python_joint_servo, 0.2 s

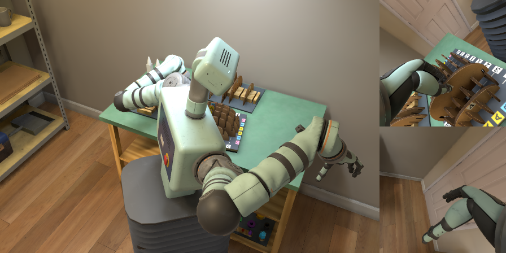R joints 60 140 -23 122 150 -78 46, 334 -352 473, 0 0 -100, 100 0 0, 81, tips 13 -10 103, 18 89 104, 3 90 105. L joints -44 33 59 132 133 -104 -20, 152 441 153, 3 -5 -100, -79 62 -5, 0, tips 14 -34 105, 17 -47 105, 4 -46 105. Torso joints 230. Base. Camera -182 -853 1190, 18 72 -67, 97 -24 0
right.servo_j([1.054, 2.446, -0.395, 2.135, 2.617, -1.362, 0.811])
right.gripper.move(0.081)
right.move_thumb(0.013, -0.010, 0.103)
right.move_index(0.018, 0.089, 0.104)
right.move_middle(0.003, 0.090, 0.105)
left.servo_j([-0.769, 0.567, 1.036, 2.311, 2.329, -1.816, -0.353])
left.gripper.move(0.000)
left.move_thumb(0.014, -0.034, 0.105)
left.move_index(0.017, -0.047, 0.105)
left.move_middle(0.004, -0.046, 0.105)
torso.move(0.230)
base.move(0.000, 0.000, 0.000)

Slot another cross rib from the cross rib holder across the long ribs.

right.servo_j([1.053, 2.446, -0.393, 2.135, 2.617, -1.362, 0.812])
left.servo_j([-0.760, 0.555, 1.020, 2.304, 2.311, -1.818, -0.364])
left.move_thumb(0.015, -0.049, 0.099)
left.move_index(0.017, -0.038, 0.101)
left.move_middle(0.004, -0.039, 0.102)
